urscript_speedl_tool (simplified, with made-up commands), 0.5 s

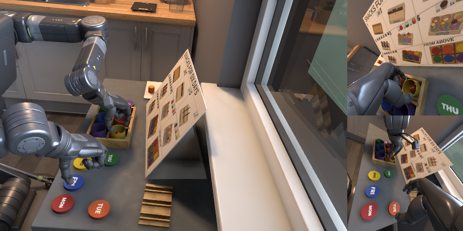R -176 500 467, 0 100 0, 60 0 80, 62, tips 15 8 124, 24 85 126, 6 85 126, -10 40 66, -21 39 59. L -141 572 751, 1 100 0, -71 1 -70, 28, tips 15 -17 124, 15 -77 126, 6 -44 74, -10 -39 65, -22 -40 58. Base. Camera 641, 5 56 82, 100 -8 0

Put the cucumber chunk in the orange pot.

right: speedl(in_tool([0.000, 0.000, 0.000, 0.00, 0.00, 0.00]), a=5)
right: rq_move(91)
right: set_thumb([0.000, 0.000, 0.000])
right: set_index([0.000, 0.000, 0.000])
right: set_middle([0.000, 0.000, 0.000])
right: set_ring([0.000, 0.000, 0.000])
right: set_little([0.000, 0.000, 0.000])
left: speedl(in_tool([-0.034, -0.047, -0.050, 0.00, 0.00, 0.12]), a=5)
left: rq_move(181)
left: set_thumb([0.000, 0.000, 0.000])
left: set_index([0.000, 0.000, 0.000])
left: set_middle([0.000, 0.000, 0.000])
left: set_ring([0.000, 0.000, 0.000])
left: set_little([0.002, 0.000, 0.002])
set_base([0.000, 0.000, 0.000])
